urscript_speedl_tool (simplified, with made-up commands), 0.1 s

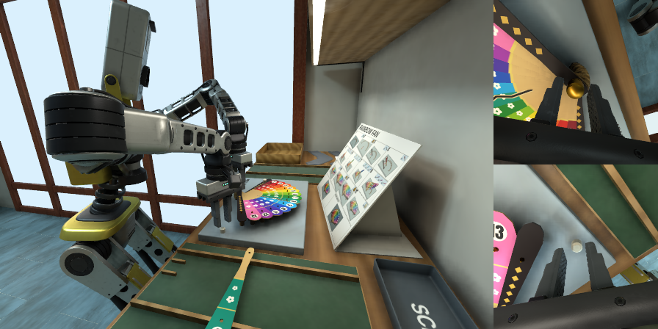R -77 305 546, 0 100 0, -71 0 -70, 25. L -40 288 755, 0 100 0, -60 0 80, 30. Base. Camera 1186, -1 27 96, 100 4 0

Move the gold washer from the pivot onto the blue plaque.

right: speedl(in_tool([0.000, 0.000, 0.000, 0.00, 0.00, 0.00]), a=5)
right: rq_move(197)
left: speedl(in_tool([-0.004, 0.000, 0.002, 0.01, 0.01, 2.02]), a=5)
left: rq_move(185)
set_base([0.000, 0.000, 0.00])
